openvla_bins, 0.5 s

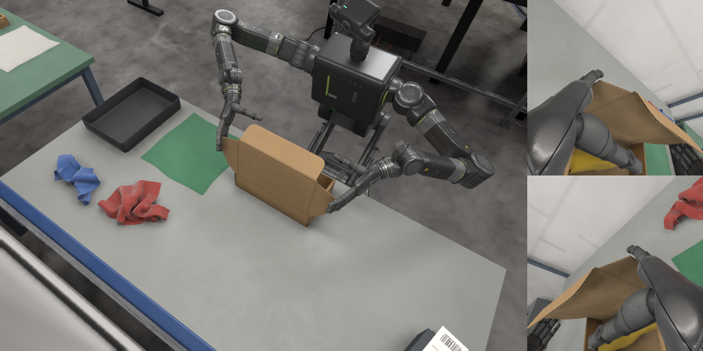R -57 -146 1133, 69 68 -26, -72 66 -19, 96, tips 20 -13 123, 27 143 97, 4 153 102, -17 145 97, -38 124 85. L 201 -1 1035, -92 -21 34, 33 -88 34, 96, tips 20 13 123, 27 -143 97, 4 -153 102, -18 -145 97, -39 -126 82. Base. Camera 1883, 3 -59 -80

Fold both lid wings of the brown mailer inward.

137 121 134 128 129 129 255 128 128 128 128 128 128 128 128 128 127 128 128 128 128 128 133 119 135 128 125 127 255 128 128 128 128 128 128 128 128 128 128 128 128 128 128 128 128 128 128
